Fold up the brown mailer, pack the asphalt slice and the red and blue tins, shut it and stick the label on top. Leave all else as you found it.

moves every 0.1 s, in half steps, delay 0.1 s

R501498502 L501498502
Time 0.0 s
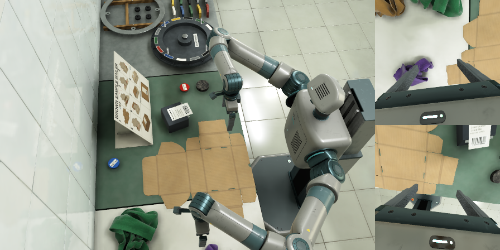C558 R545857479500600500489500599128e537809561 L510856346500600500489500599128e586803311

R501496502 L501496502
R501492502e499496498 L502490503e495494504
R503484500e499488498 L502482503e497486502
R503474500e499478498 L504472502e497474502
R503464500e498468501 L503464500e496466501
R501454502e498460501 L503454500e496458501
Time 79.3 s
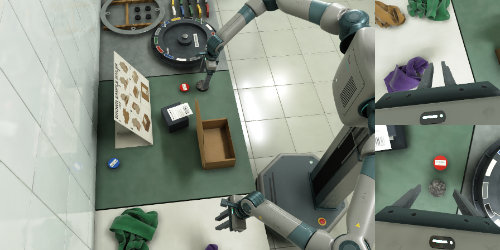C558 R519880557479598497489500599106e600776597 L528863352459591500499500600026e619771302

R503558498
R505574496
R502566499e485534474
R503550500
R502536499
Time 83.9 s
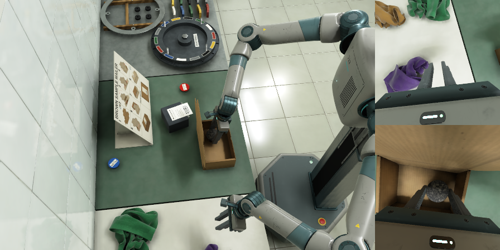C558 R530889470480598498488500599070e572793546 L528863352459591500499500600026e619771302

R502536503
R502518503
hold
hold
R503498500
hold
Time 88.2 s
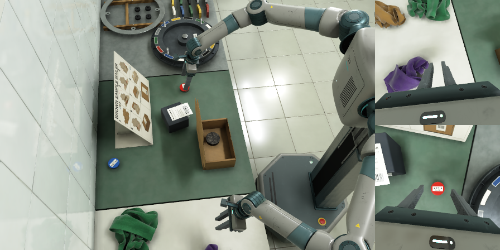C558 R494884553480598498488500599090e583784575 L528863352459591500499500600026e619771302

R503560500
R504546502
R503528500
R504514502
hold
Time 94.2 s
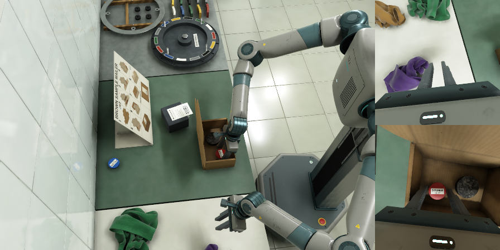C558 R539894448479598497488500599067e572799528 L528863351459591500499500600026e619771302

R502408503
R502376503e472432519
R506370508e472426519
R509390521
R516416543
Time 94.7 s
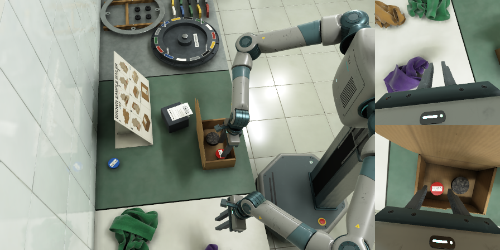C558 R539875449479598497488501599067e567787533 L528863351459591500499500600026e619771302

R526448583
R536468619
R544484646e533476636
R546488656
R547488660
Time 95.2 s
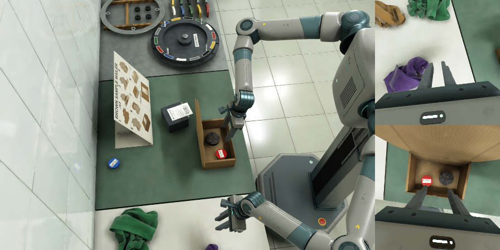C558 R545865469479598497488501599067e572781557 L528863352459591500499500600026e619771302

R548486658 L503498500
R549488659e578470642
R546488649
R533492608
R519494558
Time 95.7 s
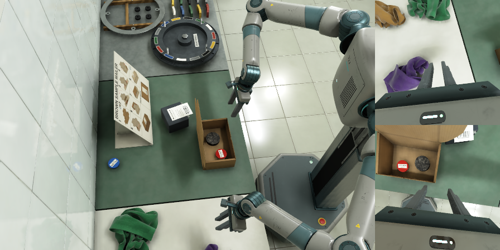C558 R554863501479598497488501599067e588775585 L528863351459591500499500600026e619771302

hold
hold
hold
hold
B502499499
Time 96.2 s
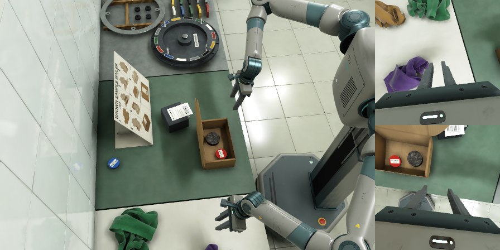C558 R556863505479598497488500599067e589775587 L528863351459591500499500600026e619771302

B509496496
B519492492
B529488488
B538484484
B545480480
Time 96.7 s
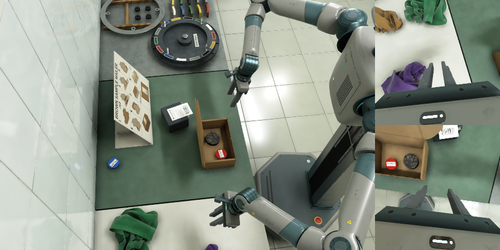C558 R549862512479598498491500600067e583775595 L517863359459591501502500600026e602771310

R502500503500500500500 B549478478
B552476477
B553476477
B552477477
B549478478
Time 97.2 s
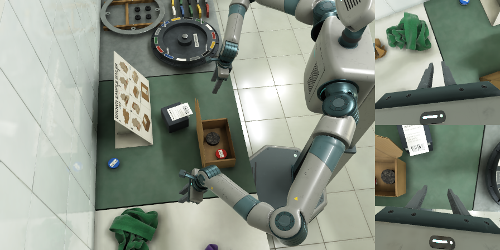C558 R528863536479598500499500600067e568775616 L484863386459591504510500600026e565771330

B544480480
R503498500 B538484483
B529488487
B520492491
B509496496
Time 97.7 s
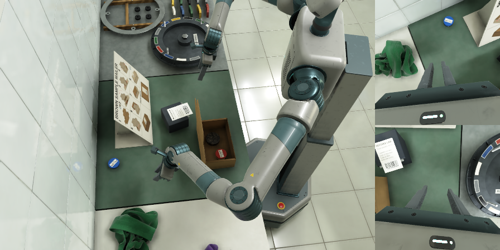C558 R513863555479598501505500600067e560775631 L460863408460591506516500599026e541771345

hold
hold
L461504522500504503540 B500500500
L414514549501506504540
L376518572500510507540
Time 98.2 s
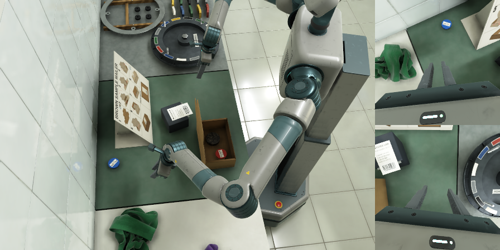C558 R513862556479598501505500600067e559775631 L457863410459591507518500598050e536773349

L367518577502510509523
L370516574503510510500e418532593
L375514571503510510500e420530599
L375514571503510510500e420526606
L375516571501510512500e424530614
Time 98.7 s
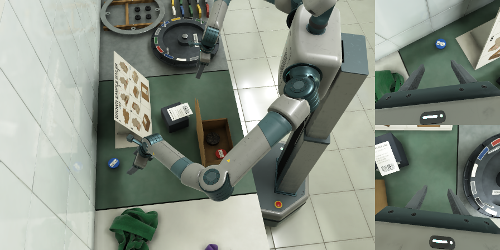C558 R512863556479598501505500600067e559775631 L429868426455589512525499597088e519779368

L380522567501508512500e432532618
L395528560502508509500
L428542540
L461550522501502504500
L488540507
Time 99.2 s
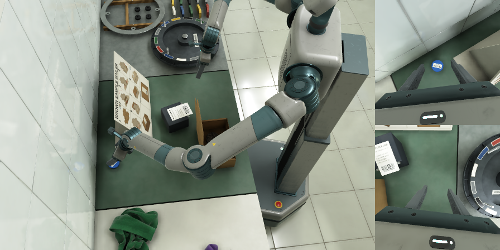C558 R512863556479598501505500600067e559775631 L407874438452586516530499595088e509786388

L498520501
hold
hold
L503500500
hold
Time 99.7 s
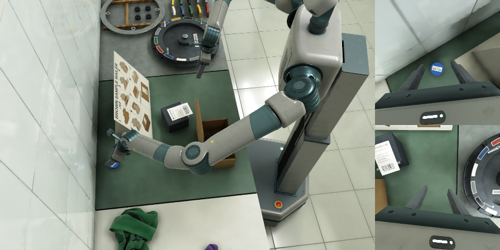C558 R512863556479598501505500600067e559775631 L406878439451586516530500595088e509788390

L508514497
L513542490498502501500
L515564486
L511570489
L508562494
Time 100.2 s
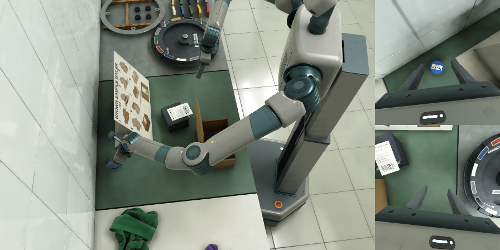C558 R512863556479598501505500600067e559775631 L408886437451586516531500595088e510793392

L504546499
L504532499
hold
hold
hold
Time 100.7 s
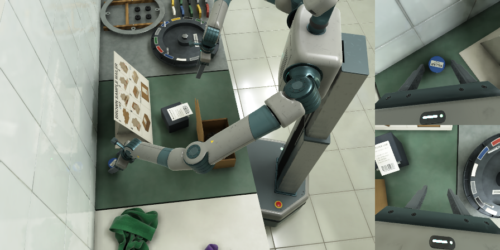C558 R512863556479598501505500600067e559775631 L408894437451586516531500595088e511797395

hold
hold
hold
L504496502
hold
hold
L504496502
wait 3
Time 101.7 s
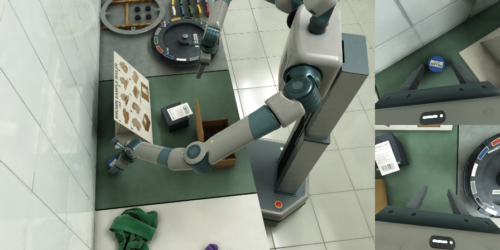C558 R512863556479598501505500600067e559775631 L408894437451586516531500595088e511797395

L503496500500500500460
L503496500500500500460
L503496500500500500460
L504498499500500500460
L504498499500500500490
L504498499500500500490
L504498499500500500490
hold
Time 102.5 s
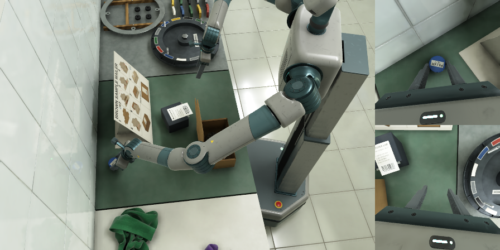C558 R512863556479598501505500600067e559775631 L408894437451586516531500595054e511797395

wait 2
L504484499
L506462501e493476485
L509428498e496458462
L519396495e499440440
L540382492e510432421
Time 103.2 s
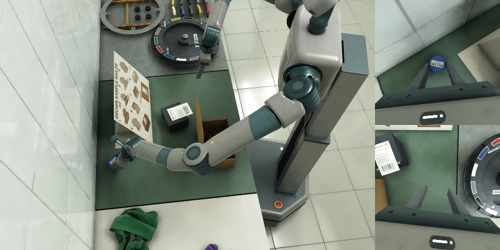C558 R512863556479598501505500600067e559775631 L409885437451586515531501595054e511791389

L562386493e521436413
L588402493
L611416493
L602436495
L569460498
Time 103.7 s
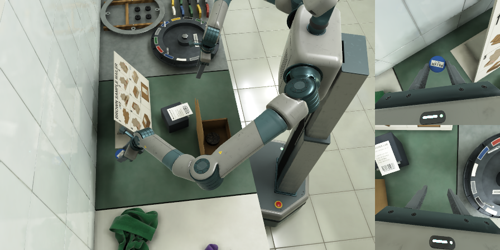C558 R512863556479598501505500600067e559775631 L426865435450585515531501595054e518780369

hold
hold
hold
hold
hold
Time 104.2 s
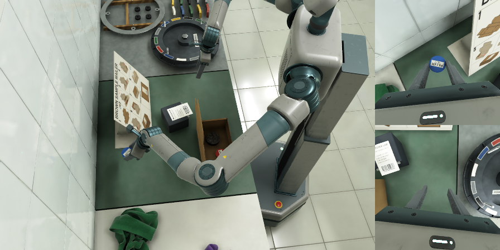C558 R512863556479598501505500600067e559775631 L429864435451586516531500595054e520779366

B492501507
B479503520
B464505534
B452507545
B442507553
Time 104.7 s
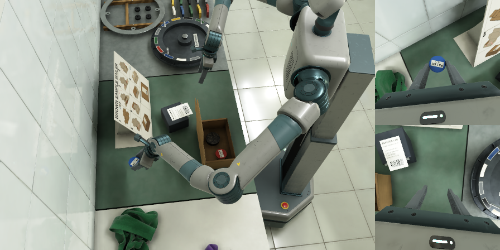C558 R519863542479598499497501600067e560775621 L447864414450586511523501597054e543778353

B438507557
B440507556
B446507552
B455506543
B467504531
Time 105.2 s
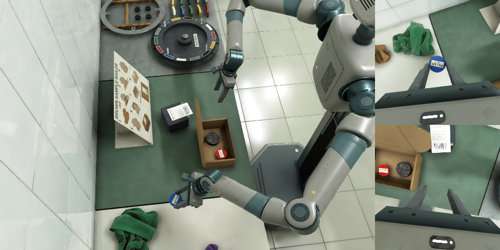C558 R540863512479598495478500598067e564775597 L493863372448585502504500600054e598779332

B482502517
hold
hold
hold
hold
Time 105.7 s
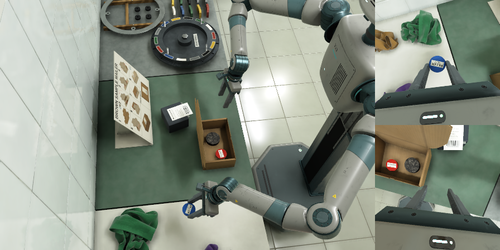C558 R542863508480598495475500597067e565775593 L499864367449586500501500600054e606779330

hold
hold
hold
L500500503
hold
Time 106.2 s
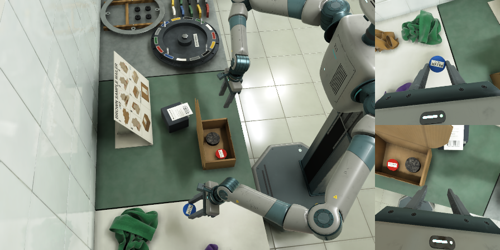C558 R543863508480598495475500597067e565775593 L500864367448586500501500600054e607779329

hold
hold
hold
L542500541500498500500
L578506582500496500500
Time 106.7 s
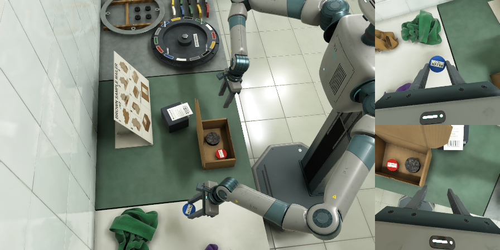C558 R543863508480598495475500597067e565775593 L501864368449586500501500600054e607779329

L609510613500496500500
L617508620500494500500
L615508624500494500500e503538513
L607508627500494500500e487542525
L586508636500494500500e466550544
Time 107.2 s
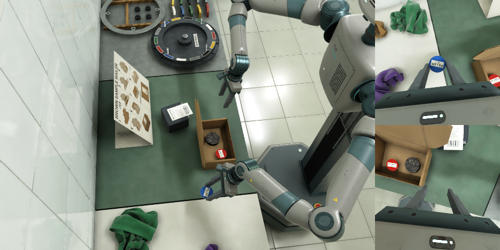C558 R543863508480598495475500597067e565775593 L524866392448586498497501600054e610786330

L562506644502492499500e443556567
L532502654502490499500e421562594
L510500661500490500500e408562616
L488498665500492500500e401558634
L476498662500494500500e406548640
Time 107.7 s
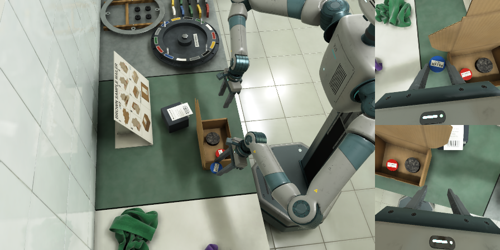C558 R543863508480598495475500597067e565775593 L531867424449586495490500600054e595799349

L471504643500496500500e421538631
L472514618e441530611
L474538575e470530579
L480564540e493534550
L485586514e510538530
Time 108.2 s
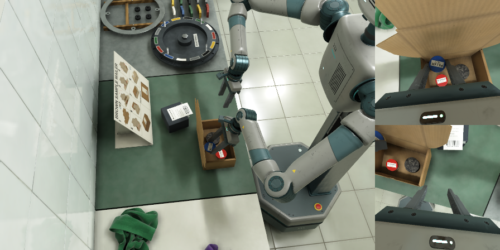C558 R543863508480598494475500597067e565775593 L525873447449586493488501599054e584806370

L491596502e519540521
L497588500
L500572497
L503554498
L503540498
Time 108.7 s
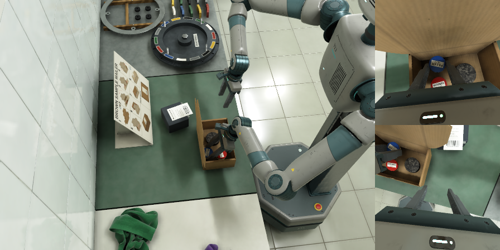C558 R543863508480598494475500597067e565775593 L523890447449586494488500599054e588813374

L502524499
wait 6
L503498498
hold
hold
L503498498
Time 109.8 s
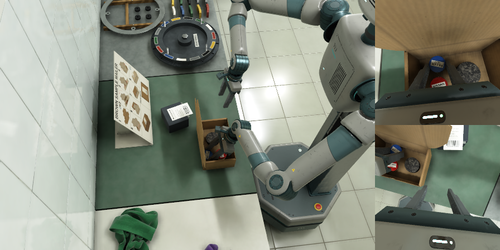C558 R543863508480598494475500597067e565775593 L523893447449586494489500599054e589815374

hold
hold
R502498499500500500469 L502498499500500500513
hold
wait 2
L504474499
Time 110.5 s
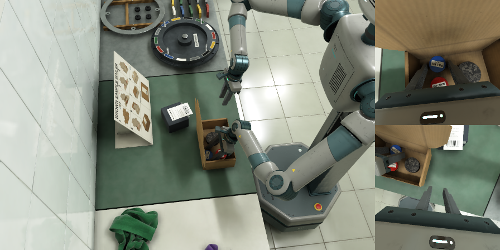C558 R543863508480598494475500597036e565775593 L523893447449586494489500599067e589815374

L507430500e483470485
L512390499e475452474
L513372497503502500500e473442468
R494488499497492502500 L522378483510512497500
R482472499491478504500 L530392460521526494500
